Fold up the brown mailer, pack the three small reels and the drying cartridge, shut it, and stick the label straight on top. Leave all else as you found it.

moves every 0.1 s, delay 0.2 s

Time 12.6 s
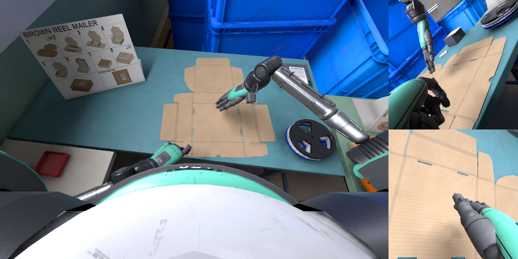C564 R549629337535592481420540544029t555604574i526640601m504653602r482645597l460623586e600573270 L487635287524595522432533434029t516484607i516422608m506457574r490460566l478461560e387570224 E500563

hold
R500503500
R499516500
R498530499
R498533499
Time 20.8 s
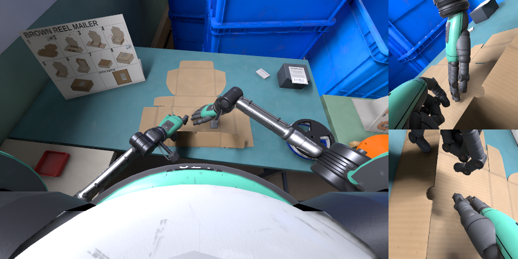C564 R521649330528595487418531548030t555604574i527643597m504653602r482645597l460623586e586585268 L484643323518595526447532421030t516484607i516422608m506457574r490460566l478461560e410590227 E500563

Rm510478519
L499499506
L499483499501503500500
Rm510477519 L499467490500505500500
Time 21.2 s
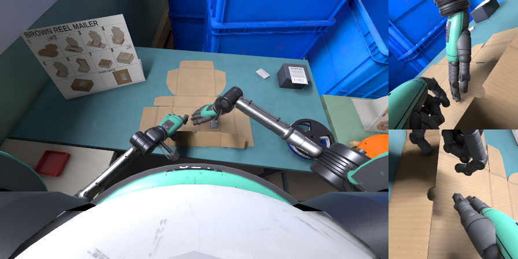C564 R521649331528595487418531548030t555604574i527643597m504654602r482645597l460623586e586585268 L484643323518595526447532421030t516484607i516422608m506457574r490460566l478461560e411591227 E500563

Rm509478518 L497464477500507500500
L492472467499508500500t501501500
Rm508478518 L478488467498506501500t502502501
Rm507478518 L463503472498503501500t503502501
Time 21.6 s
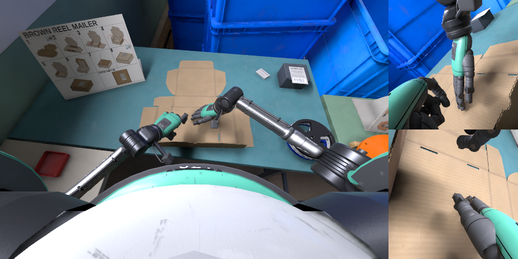C564 R521649330528595487418530548030t555604574i527643597m505653602r482645597l460623586e586584267 L483631315520595525441532425027t513482606i516422608m506457574r490460566l478461560e404586225 E500563

L456511475497502502500
L455513476497502502500
L459513479497502502500
L466516484
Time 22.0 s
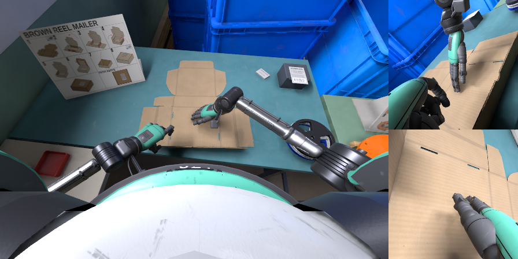C564 R521649330528595487418530548030t555604574i527643597m505653602r482645597l460623586e586584268 L468631303518596522437528427029t516484607i516422608m506457574r490460566l478461560e388570219 E500563

L480523497498501501500
L493529511
L500522526500503501500
L503510534500505500500
